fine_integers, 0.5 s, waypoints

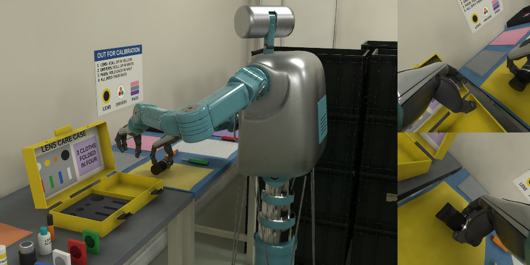R 450 114 856, 0 0 -100, 100 0 0, 37, tips 15 20 124, 21 72 125, 4 72 125. L 476 301 962, 11 -24 -96, -95 25 -17, 50, tips 15 -14 124, 21 -79 125, 4 -79 125. Base. Camera -390 1664 1462, 39 -88 -26, -92 -40 1
44953,11368,85563,-22151,-22246,-2,3725,1486,1970,12423,2125,7161,12531,388,7230,12523,47629,30111,96201,18489,-24367,4024,5018,1496,-1418,12439,2096,-7934,12525,434,-7938,12531,0,0,0

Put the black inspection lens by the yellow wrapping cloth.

44846,11333,84807,-22042,-22446,-42,2234,1592,4065,11928,2101,5724,12231,401,6515,12320,47611,30099,96252,18688,-24253,4050,5054,1431,-1432,12437,2100,-8003,12519,432,-7921,12529,-10,1,2
